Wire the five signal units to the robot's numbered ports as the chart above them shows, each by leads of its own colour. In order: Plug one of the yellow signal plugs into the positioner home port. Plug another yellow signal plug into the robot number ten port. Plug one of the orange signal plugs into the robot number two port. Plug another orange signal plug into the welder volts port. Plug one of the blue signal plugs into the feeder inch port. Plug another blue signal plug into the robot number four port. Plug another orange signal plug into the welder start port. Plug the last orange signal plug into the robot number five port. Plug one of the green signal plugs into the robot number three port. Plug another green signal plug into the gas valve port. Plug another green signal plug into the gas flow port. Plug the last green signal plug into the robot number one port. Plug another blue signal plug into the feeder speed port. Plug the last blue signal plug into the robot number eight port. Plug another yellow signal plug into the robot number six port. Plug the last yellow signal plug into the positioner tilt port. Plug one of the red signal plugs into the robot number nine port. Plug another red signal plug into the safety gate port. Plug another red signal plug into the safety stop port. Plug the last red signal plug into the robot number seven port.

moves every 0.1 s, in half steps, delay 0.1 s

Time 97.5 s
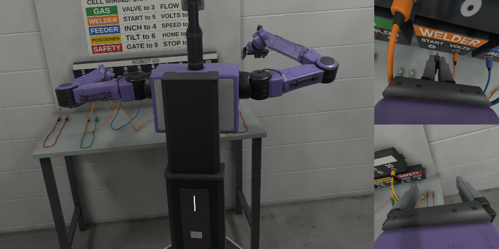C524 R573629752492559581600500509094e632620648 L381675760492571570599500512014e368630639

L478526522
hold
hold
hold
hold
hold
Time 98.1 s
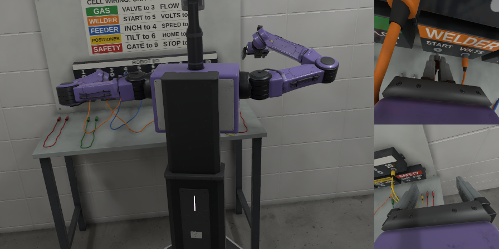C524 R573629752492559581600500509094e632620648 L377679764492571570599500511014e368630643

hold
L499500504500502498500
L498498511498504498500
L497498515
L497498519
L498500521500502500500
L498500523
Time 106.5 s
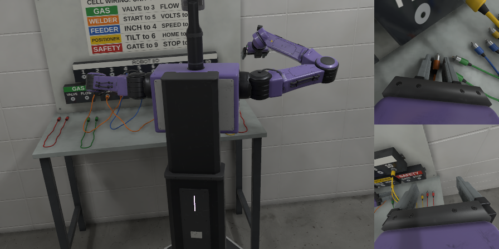C524 R573629752492559581600500509094e632620648 L472702771550571550571500430030e385635691

hold
hold
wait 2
L495484495
L488466488500498500500
L472434483500492500500
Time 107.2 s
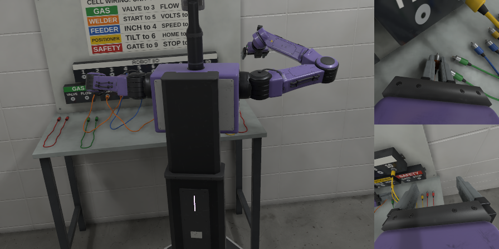C524 R573629752492559580600500509094e632620648 L471700770550571550571500430015e384634690

L456410482500484500500
L440392485500472500500
L429388489500462500500
L421388492500456500500
L417392493500452500500
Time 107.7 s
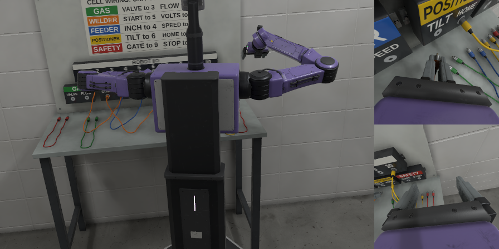C524 R573629752492559581600500510094e632620648 L462683768541571557581500442015e378629682

L415396493500450500500
L415398491500450500500
L415398491500450500500
L415400491498450500500
L415404491498450500500
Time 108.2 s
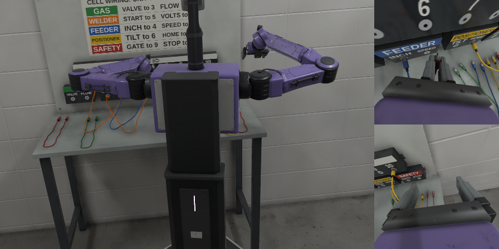C524 R573629752492559581600500509094e632620648 L445663766521570568596500471015e373625672

L417410491498452500500
L423422492500456500500
L431440492500460502500
L443466498500466502500
L455490508500474502500
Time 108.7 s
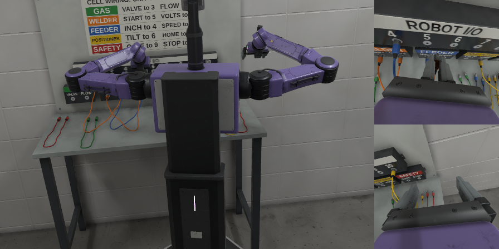C524 R573629752492559581600500509094e632620648 L430647764500571571600500500015e371623667

L467510522500482500500
L479520530
L488518525500494500500
hold
L499504504
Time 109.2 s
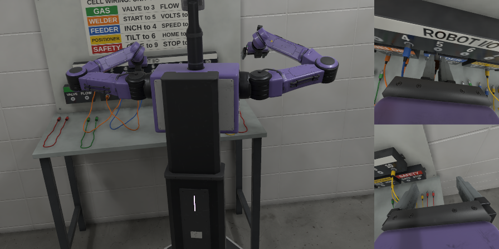C524 R573629752492559580600500509094e632620648 L425649769492571570599500511015e372622669

hold
hold
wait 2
L499498504
L500498510498502500500
L499498514
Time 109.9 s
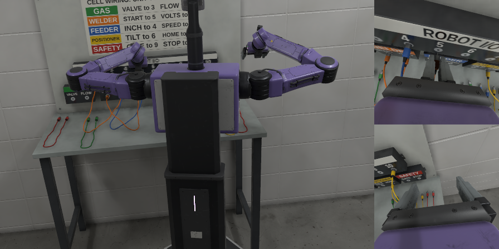C524 R573629752492559581600500509094e632620648 L424649769492571570599500511015e372622670

L499500518
L500500520
L498500523
L498500525
L497500527502500500500
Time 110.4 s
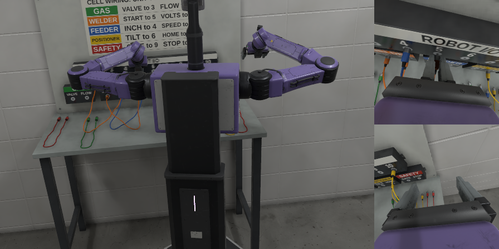C524 R573629752492559581600500509094e632620649 L424649772493572569599500510015e373622672

L496500525
hold
L499500506
L499500496
hold
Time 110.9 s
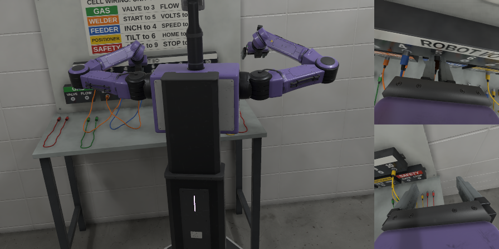C524 R573629752492559581600500509094e632620648 L424649773493572569599500511015e374622673

hold
L501500496
L499500496
R498500500
hold
hold
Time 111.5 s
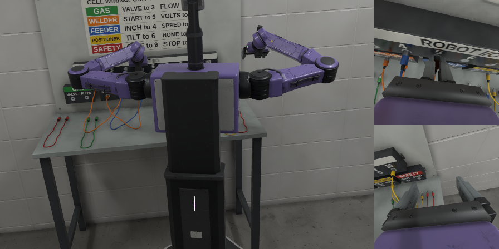C524 R573629752492559580600500509094e632620649 L424649773493571570599500510015e373622672

L499500496500500500515
hold
hold
hold
R502500500 L503492495
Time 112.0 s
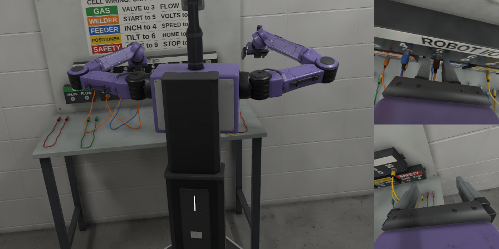C524 R573629752492559581600500509094e632620649 L424649772493571570599500510030e373622672

L503478485
L504464467
L505458448
L506462434
L507474426
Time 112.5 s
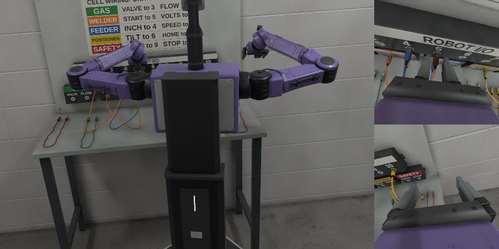C524 R573629752492559581600500509094e632620649 L425644767493571570599500510030e372622668

L497486427
L482494434
L461498444
Re498500500 L441498454e486518421
L417500460
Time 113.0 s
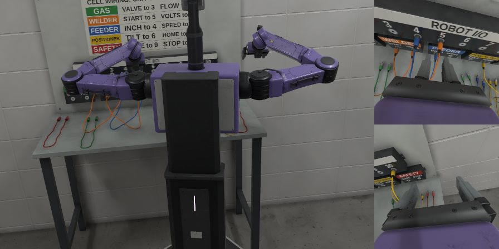C524 R573629752492559580600500509094e632620649 L423641755493571570599500510030e369624659

L396500466
L377500472
L363500476
L356500478
L352500478500498500500
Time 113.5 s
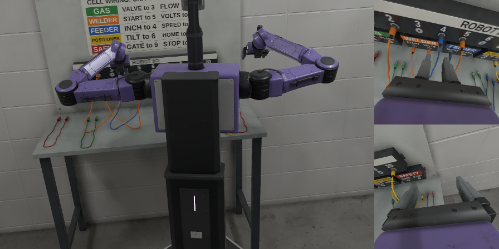C524 R573629752492559581600500510094e632620649 L400641748493571570599500510030e368630637

L354500478
L358502479e511514449
L368504481
L383510483
L402516485
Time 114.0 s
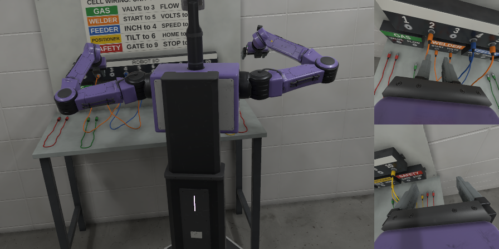C524 R573629752492559581600500509094e632620649 L372642744493571570599500511030e371634627

L417526489
L429536491
L439546491
L450554493
L460564493
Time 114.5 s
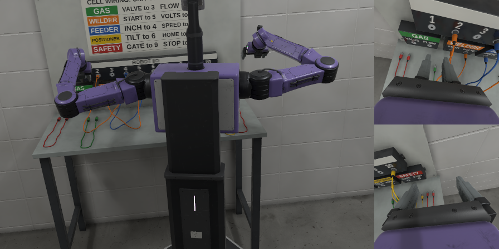C524 R573629752492559581600500509094e632620649 L357648742493571570599500511030e372636624

L469574496
L479584496
L487590498e507512484
L494598499
L498600498
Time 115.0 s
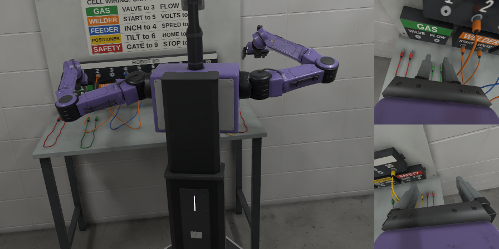C524 R573629752492559581600500509094e632620649 L351661741492571570599500511030e373639622

L500602500
L502602500
L502602500
L506594499
L516580499
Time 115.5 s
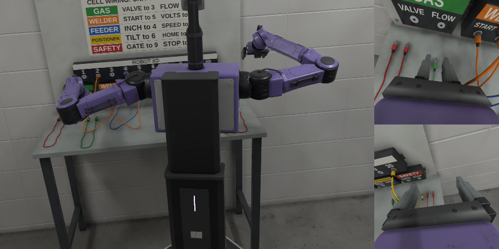C524 R573629752492559580600500509094e632620649 L351681742492571570599500511030e374642621

L533560502
L550538505
L558524508
L560514505
L548508505
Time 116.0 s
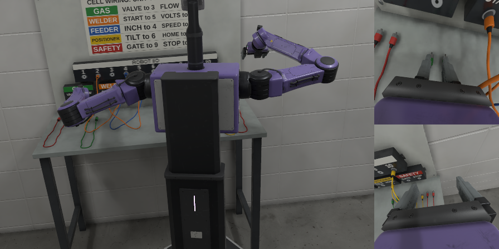C524 R573629752492559581600500509094e632620649 L359694742492571570599500511030e374644621

L529504503
hold
hold
hold
hold
hold
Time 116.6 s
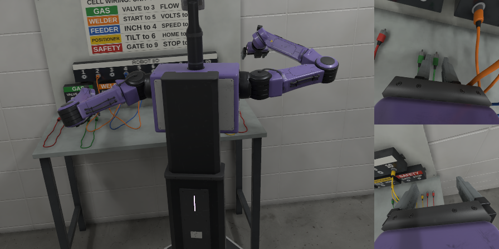C524 R573629752492559581600500509094e632620649 L363695743492571570599500511030e375644621

hold
L501506504500498500500
L501514506502496500500
L501528514502494500500
L497538519
L497538519500496500500
L499532514
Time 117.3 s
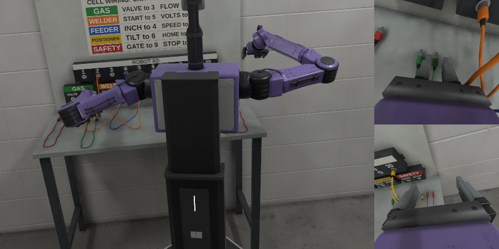C524 R573629752492559581600500509094e632620649 L364698744491571570599500514030e374645623

L499520508
hold
hold
L500500500500500502471
hold
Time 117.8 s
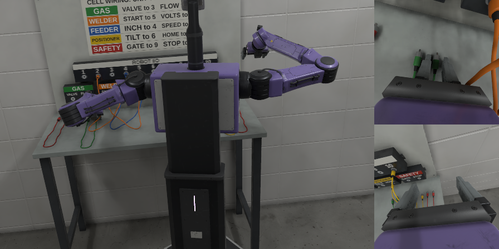C524 R573629752492559581600500509094e632620649 L363702746490571570599500514030e374646626

hold
hold
hold
hold
L501484492
L499468484
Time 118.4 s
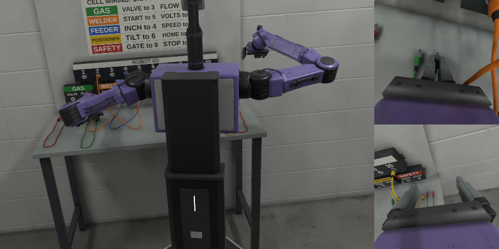C524 R573629752492559581600500509094e632620649 L363702746489570570599500514014e374646625

L488456478
L475452474500502500500
L455458478500504500500
L442466482
L442464484500504500500
